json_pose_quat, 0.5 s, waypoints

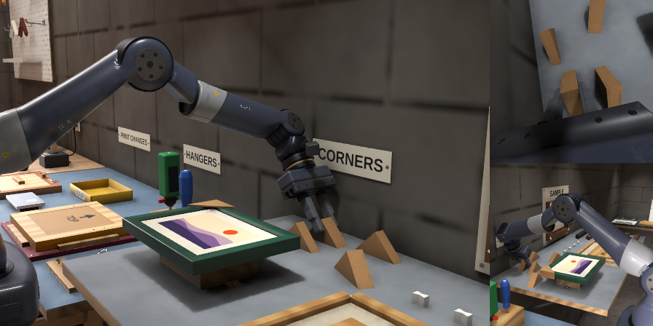R 692 -203 1003, 2 -59 -81, -100 -3 -1, 29. Base. Camera -21 -954 1323, 56 81 -19, 82 -57 0
{"arm": {"position": [0.692, -0.203, 1.003], "rotation": [0.214, 0.682, -0.663, 0.224], "gripper": 0.029}, "base": [0.000, 0.000, 0.000]}

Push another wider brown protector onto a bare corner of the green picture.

{"arm": {"position": [0.686, -0.191, 1.036], "rotation": [0.208, 0.650, -0.687, 0.251], "gripper": 0.027}}
